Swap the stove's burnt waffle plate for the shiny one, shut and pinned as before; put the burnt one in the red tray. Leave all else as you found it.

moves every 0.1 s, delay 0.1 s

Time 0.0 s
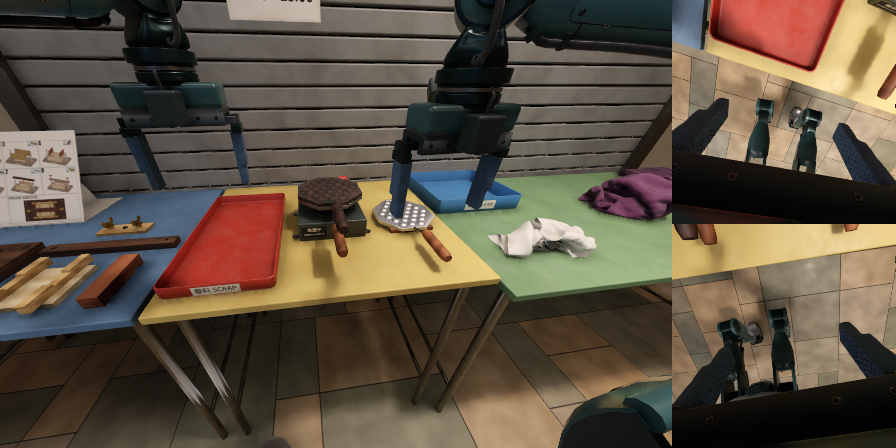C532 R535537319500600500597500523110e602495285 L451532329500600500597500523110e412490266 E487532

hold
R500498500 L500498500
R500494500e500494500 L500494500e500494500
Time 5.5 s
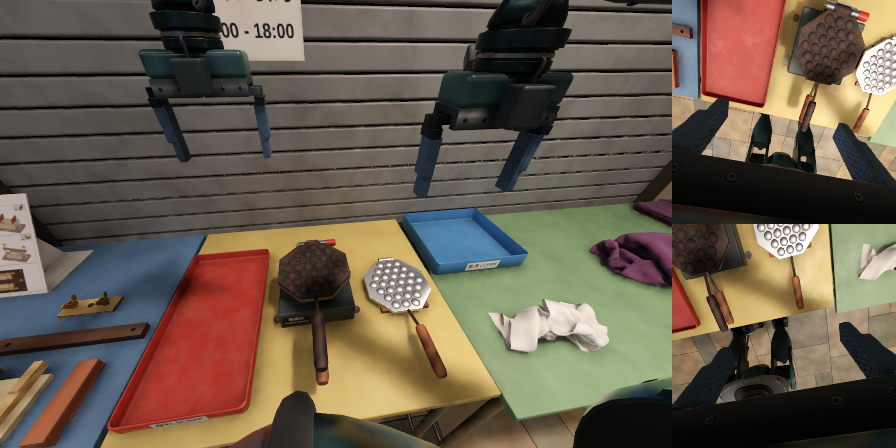C540 R548534314500600500600500509110e609492271 L466529337500600500600500509110e419487280 E495540

hold
hold
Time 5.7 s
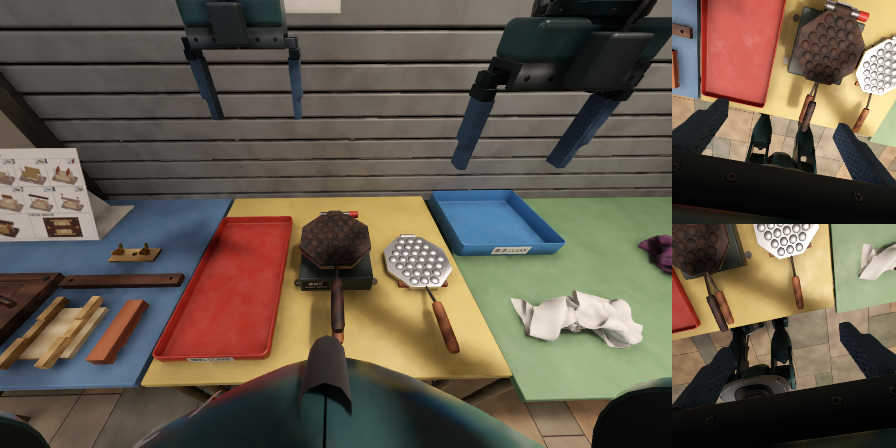C544 R554532311500600500600500501110e612491264 L474527340500600500600500501110e423486286 E499544

hold
hold
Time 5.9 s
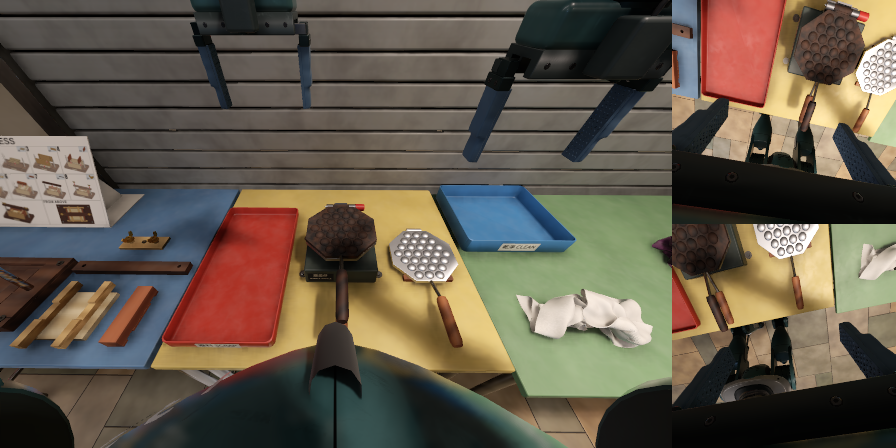C544 R555532311500600500600500500110e612490263 L475527340500600500600500500110e424485287 E500545

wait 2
R498505504500503501460 L503507497502500500460
R496510509500506503460 L506515494505500500460
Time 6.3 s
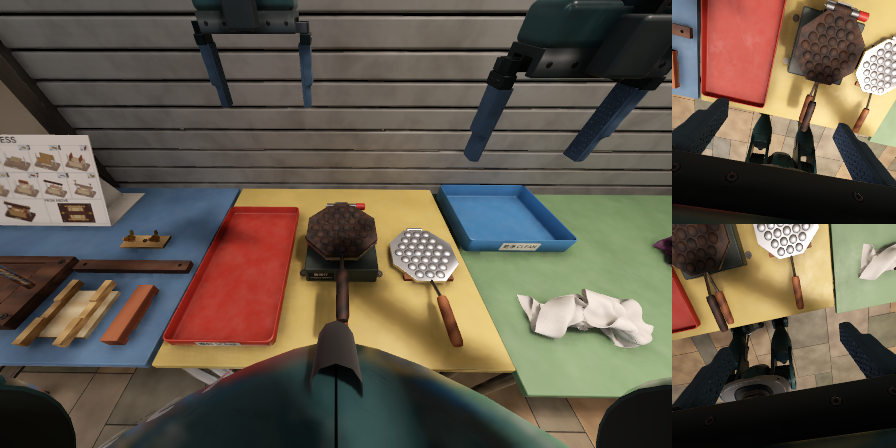C544 R555532311500600500600500500110e612491264 L475527340500600500600500500109e423485287 E500545

R493517516499510505460 L509526491508500500460
R490523522499514506460 L513535487511500500460
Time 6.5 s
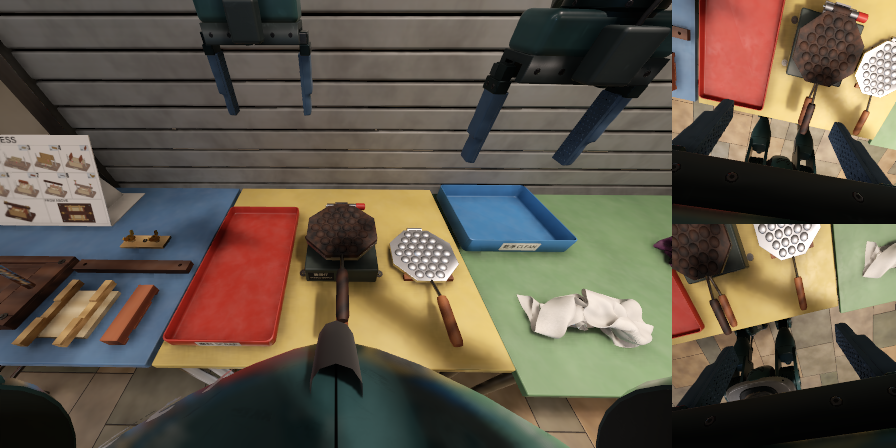C544 R553535314497600500600503494093e612492266 L477532339500600505600500500091e420485286 E500545

R488527526499515507460 L515540485512500500460e492496492
R488527526499516507460 L515540485512500500468
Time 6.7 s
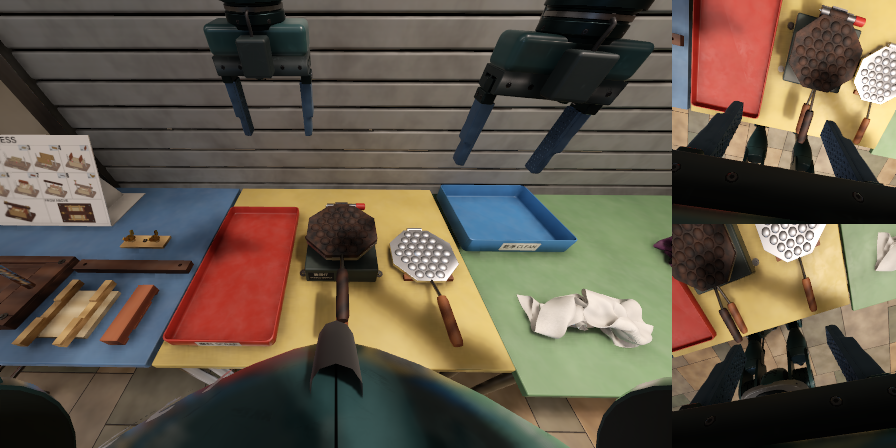C544 R551541319492600499598508483075e611493269 L480540335499599514600501500073e418485284 E500545

R488527526499516507460e494505515 L516540485512500500500
R488526526499516507500e494505514 L516540484513500499500
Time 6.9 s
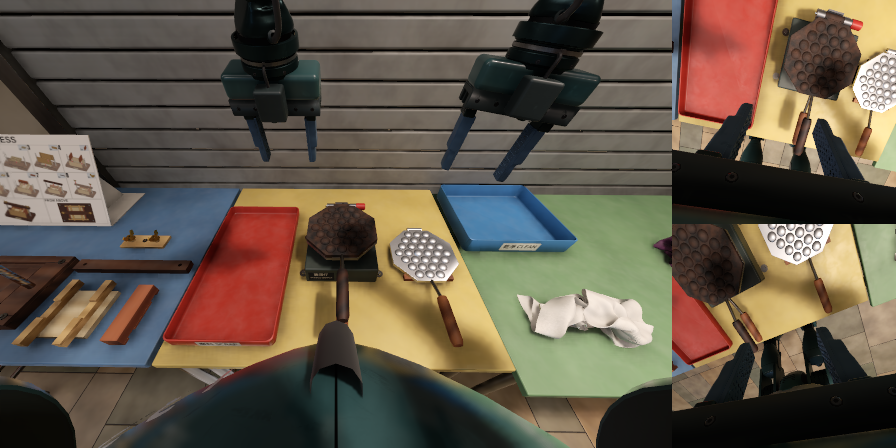C544 R548547325487599499595512470057e610494273 L484549332499597524600501501055e419484284 E500545

R489526526499516507500e494508515 L516540484513501499500
R489527526500516507500 L515540484512500500500
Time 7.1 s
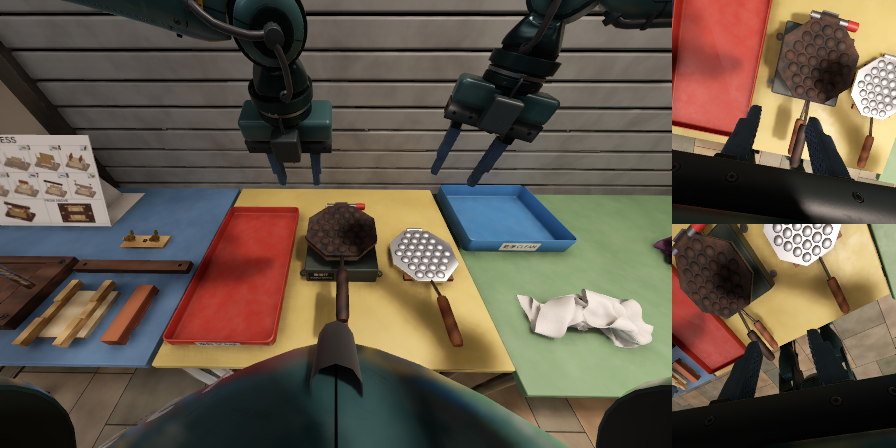C544 R545553331482598500590517459039e608496276 L487559328500594533600500500046e422482283 E500545

R489527526500516507500e498517518 L516540484512500500500
R489526526499516507500e498519518 L516540484513500500500
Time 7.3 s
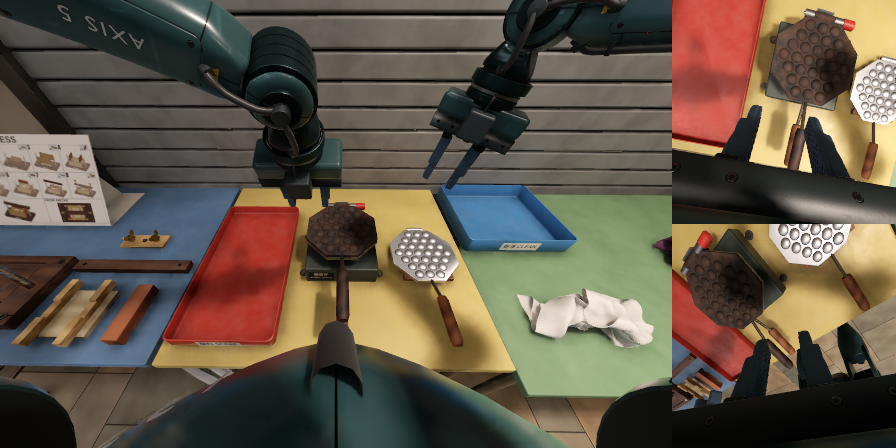C544 R543559336477597502583521448031e607499281 L490567325499591542600501500046e430480284 E500545

R489526527499516508500e495516517 L516540484513500499500
R489526527500515508500 L516539484512500499500
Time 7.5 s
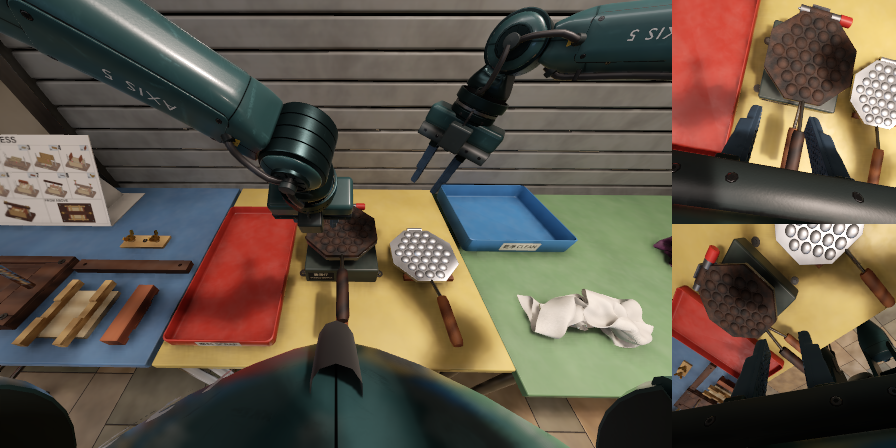C544 R540565342472596504574525438031e606503284 L494577321499586551600501500046e441480285 E500545

R489526526500516507500 L515539485512500500500
R489527527499516507500 L514536486512500500500e548529520
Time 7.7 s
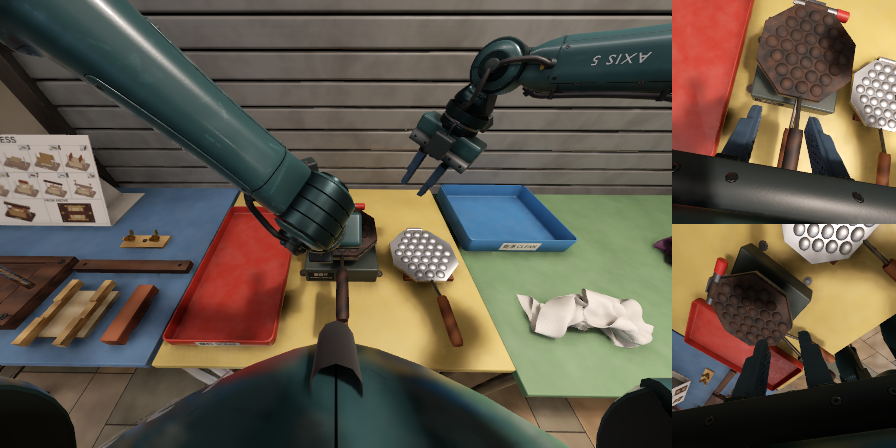C544 R538571348467594508565529430031e604506288 L497585318500581559600501500046e453484289 E500545

R489526527499516507500 L511527489509500499500e529533522
R489526527499516507500 L508517493506500498500e514528518
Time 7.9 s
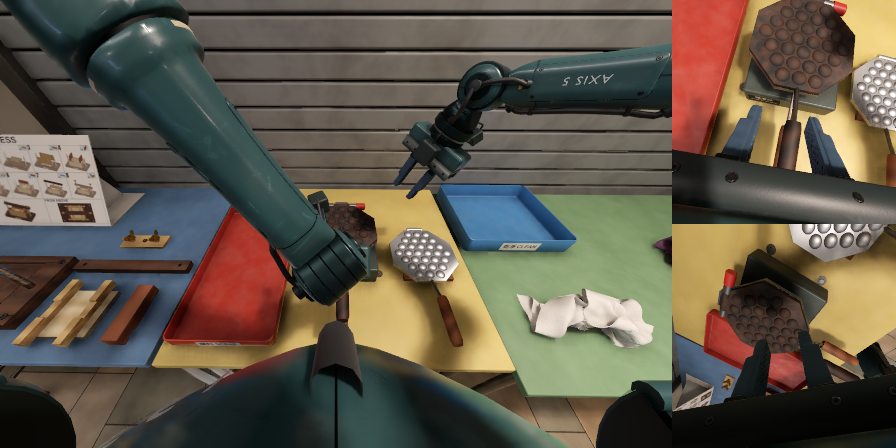C544 R535577354463592511554531422031e602509292 L500593315500576565600501499046e460491293 E500545

R489526527499516507500 L503508496e506516509
R489526527500516507500 Le501505503
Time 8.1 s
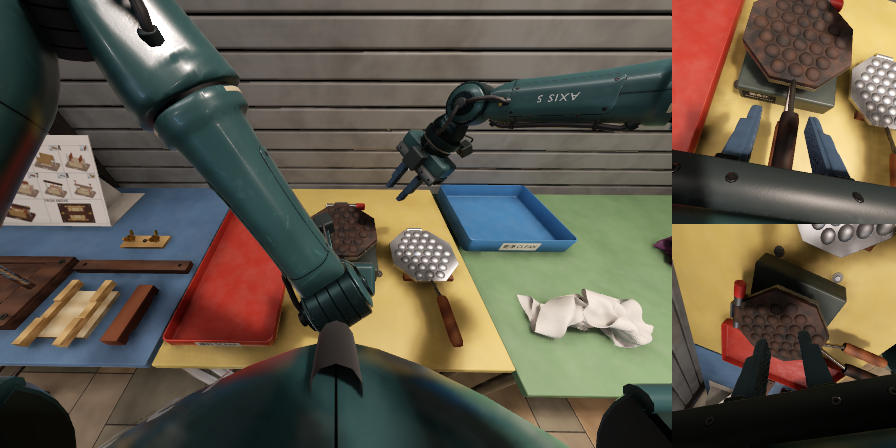C545 R533583360460590515542532415031e599513295 L502596313501573568600500499046e462495296 E500545

R489526527500516507500 L500500500
R490526527499515507500
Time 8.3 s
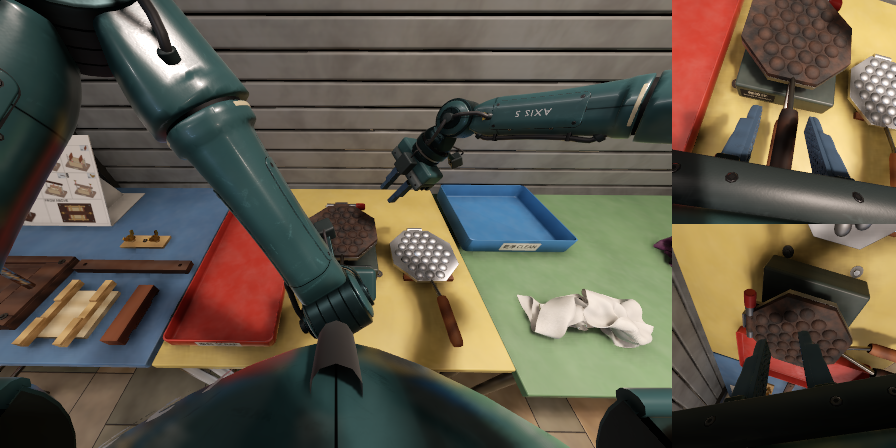C544 R530589366457588519530534411031e596517299 L502596313501573568600500499046e462495296 E500545

R491526527499515507500
R491524525500515506500
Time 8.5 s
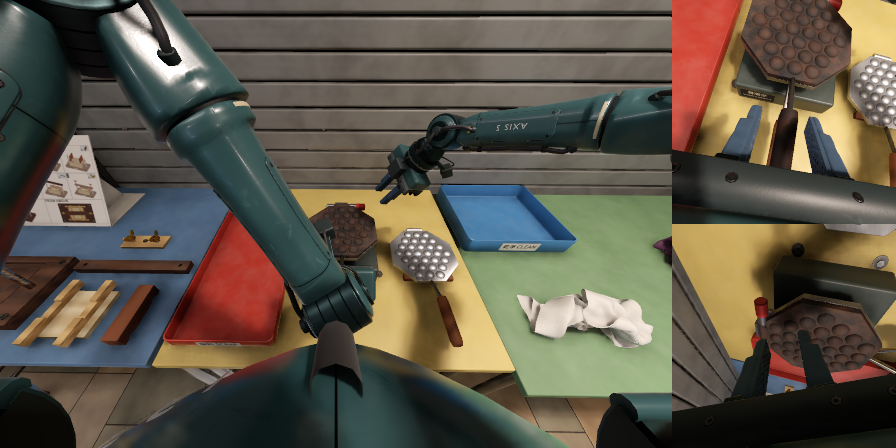C544 R528595372455586523517534408031e593522302 L502597313501573568600500499046e462495296 E500545

R492518519500512505500
R495512513500508503500
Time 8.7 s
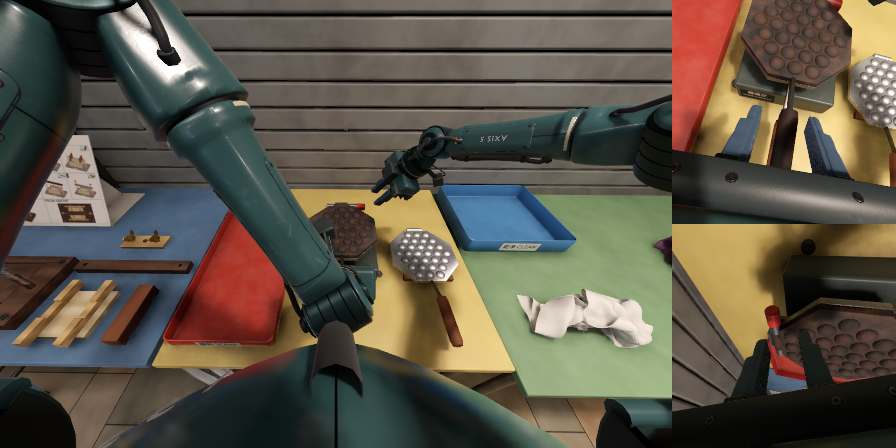C545 R526601377454584528505534406031e590525304 L502596313501573568600500499046e462495296 E500545

R498505507
hold
